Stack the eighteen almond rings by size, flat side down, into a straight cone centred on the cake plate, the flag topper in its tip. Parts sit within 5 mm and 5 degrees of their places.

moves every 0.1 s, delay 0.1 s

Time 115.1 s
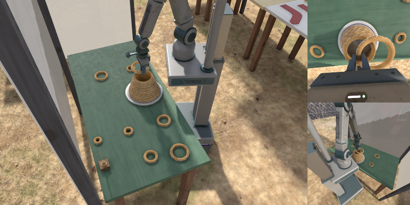C549 R483759537499600503463497593016e520623557

R511509477
R506508487
R503505495
R501502499
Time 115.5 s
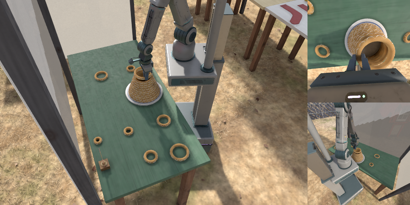C549 R486762530499600503463497593016e518624552

hold
hold
R499507500
R499513501
R499513500
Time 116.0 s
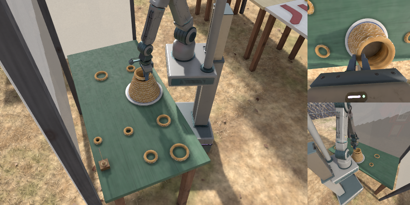C549 R486764530499600502463497593016e516626550

R500508500
hold
R501501501500500500511
hold
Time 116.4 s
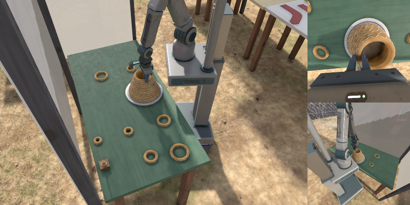C549 R485766530499600502463497593018e515627549

R500501500
hold
hold
hold
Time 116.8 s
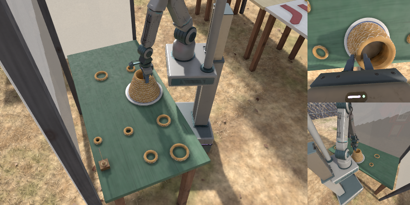C549 R486767530499600502463497593027e514627548

R501489499
R502479496
R509478482
R516485466
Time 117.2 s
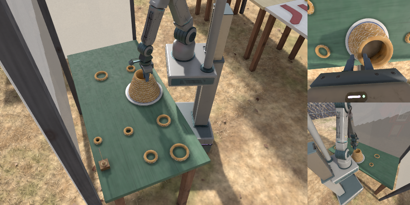C549 R487761528499600502463498593027e520624551

R521493453
R523498448
R525502448
R525505447
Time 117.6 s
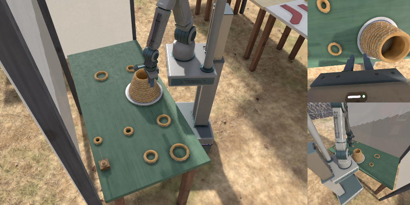C549 R496759508499600503463497593027e525626543

R525507447499500499500
R524509447
R524510448
R524512448
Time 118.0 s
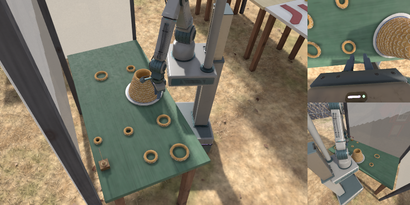C549 R505763486500600502463498593027e528632530

R524513449
R523515450
R523517450
R523520451498500500500
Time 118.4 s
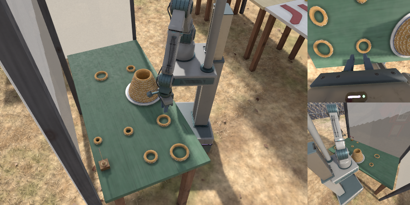C549 R515769466500600503463497593027e531641516

R522523452
R521526454
R520530455499499499500
R519534459
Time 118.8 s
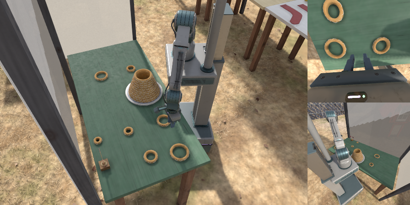C549 R524779446500600501463499593027e535655503

R515537466
R512537474
R507532483
R503525491
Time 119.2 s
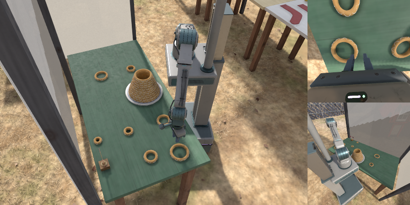C549 R529794435500600501463499593027e538670493

R501515496
R501508498
hold
hold
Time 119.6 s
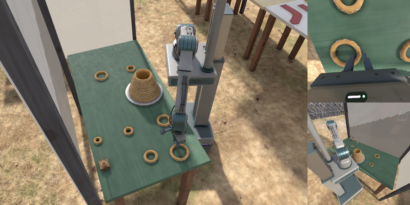C549 R529798434500600501463499593027e538674491

hold
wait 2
R500504501500501500500
R500509501499501500500
R500513501
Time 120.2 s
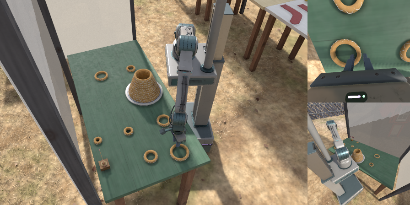C549 R529799434500600500463500593027e538675491

R500513500
R500511500
R500507500
R500503500
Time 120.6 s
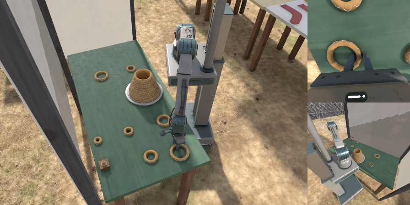C549 R529804434500600500463500593027e537678490

hold
hold
R500500500500500500497
hold
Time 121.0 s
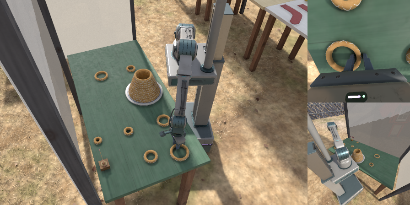C549 R529805434500600500463500593025e537678490

R500500501500500500497
hold
R500499500500500500497
hold
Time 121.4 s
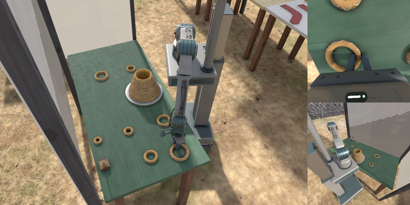C549 R529805434500600500463500593018e537678490

R500500500500500500497
hold
R500500501500500500497
hold
hold
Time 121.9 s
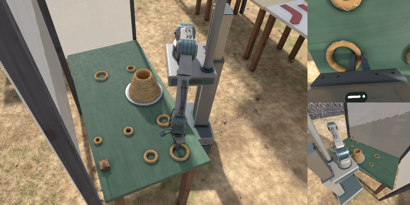C549 R529804434500600500463500593016e537678490

hold
R500489500
R499478503
R493471515
R487472529
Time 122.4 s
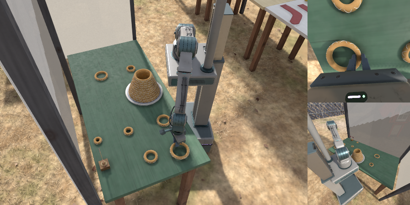C549 R528798436500600500463500593016e537672492

R482472539
R480471543
R480471546
R479472546
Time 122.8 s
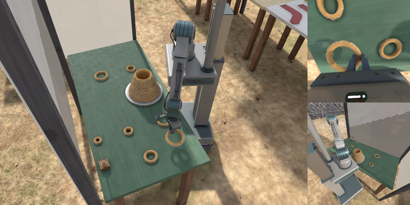C549 R521786453500600499463501593016e532655503

R479473546
R479474547
R479475548501500500500
R478476548
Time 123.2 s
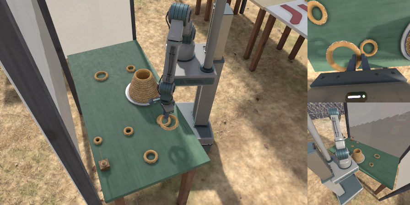C549 R513776472500600499463501593016e527642516

R478477548
R478478548
R478479549
R477480549
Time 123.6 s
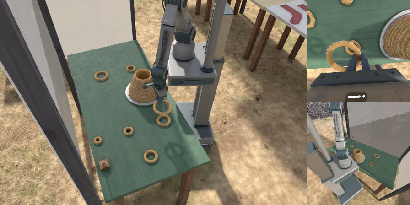C549 R504766491500600500463500593016e523632532

R477481549
R477482550
R478484550
R478485551
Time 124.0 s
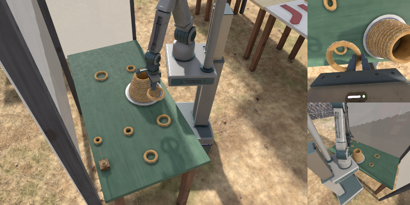C549 R495759512501600500463501593016e522625547

R477486551
R477488552
R476491552
R476494551501500500500
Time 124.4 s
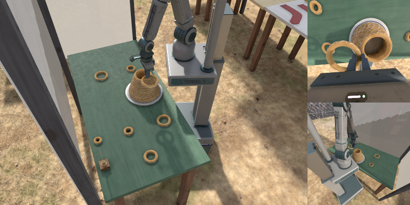C549 R486754533501600500463501593016e523621560

R478499548
R481504543
R486510532
R491512521
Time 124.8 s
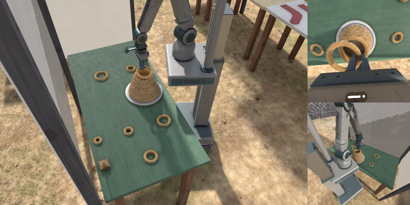C549 R478756550501600500463500593016e519621566

R495510511
R498506505
R499503501
R500501500
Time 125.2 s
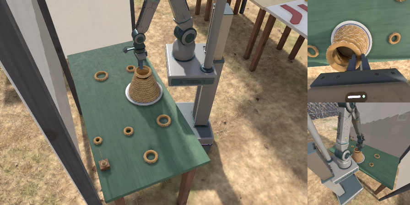C549 R477759553501600500463500593016e516622565

hold
hold
R501506500
R501512500499500500500e490505494
R500512500
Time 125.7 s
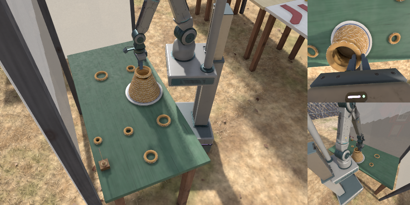C549 R477760553501600500463500593016e513623564

R500507500
R500503500
R500501500500500500507
hold
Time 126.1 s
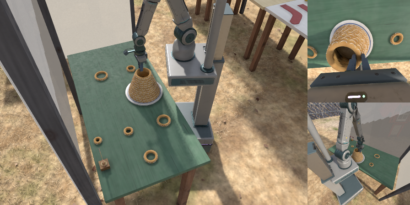C549 R477763553501600500463501593016e512624563

hold
hold
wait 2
R498491501
R494482503
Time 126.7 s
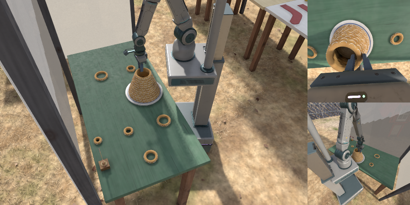C549 R477763553501600500463501593023e513624564

R481479508
R467483514500500500540
R454489518500500500540
R450493519500500500540
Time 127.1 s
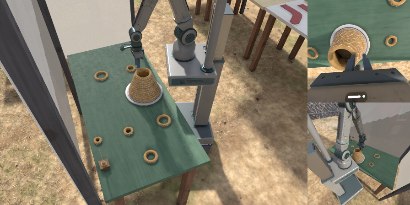C549 R467755556501600500463501593023e513623567

R449497520500500500540
R448501520500500500540
R448506521500500501540
R449510520500500501540
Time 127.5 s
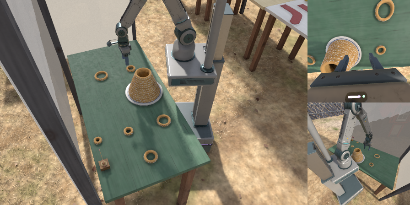C549 R446755564501600499463501593082e500629569

R451514520500500501512
R452518519
R453523518
R455528517
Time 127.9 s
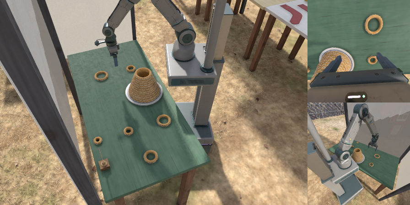C549 R426761573501600499463501593110e484640572

R458533517
R461537516
R466541513
R471544511
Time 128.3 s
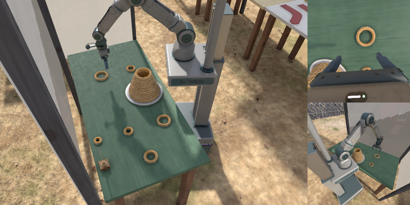C549 R410775579501600500463501593110e470656575

R478545508
R484543506
R491535503
R495525501
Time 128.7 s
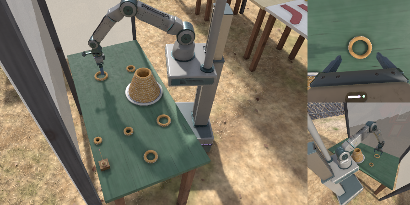C549 R401792583501600500463501593110e461671577

R498515500
R499508500500500501500
hold
hold
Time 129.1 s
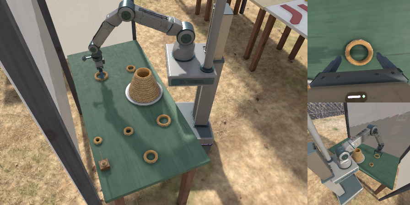C549 R400798583500600500463500593110e459674578

hold
hold
R500505501
R500510501
R501514501
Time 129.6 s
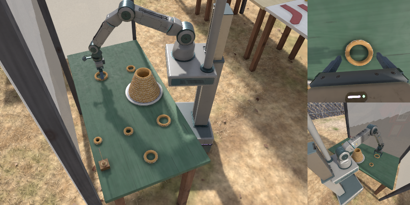C549 R400799583500600500463500593110e458675578

R500513501
R500510501
R499506500
R500503500
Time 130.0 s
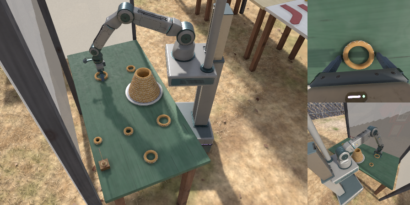C549 R400804583500600500463500593110e457678578

hold
hold
R500500500501500500497
hold
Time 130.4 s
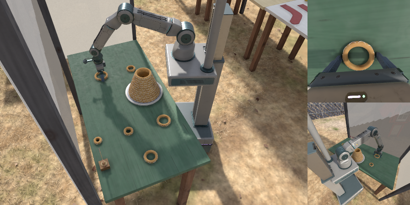C549 R400804583500600500463500593107e457679578

R500500500500500500497
hold
R501500500500500500497
hold
